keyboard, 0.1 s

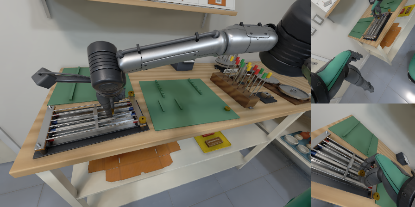R -118 293 306, 0 100 2, -27 -1 96, 16, tips 15 30 125, 23 61 125, 7 63 125, -10 42 57, -22 42 51. L -429 174 -62, -1 100 -1, -15 -1 -99, 96, tips 15 12 123, 21 -106 124, 4 -106 125, -13 -107 122, -28 -104 102. Base. Head -22 25. Camera 1185, 6 63 77, 99 -10 0

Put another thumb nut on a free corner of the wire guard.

R> a19 s14 x15
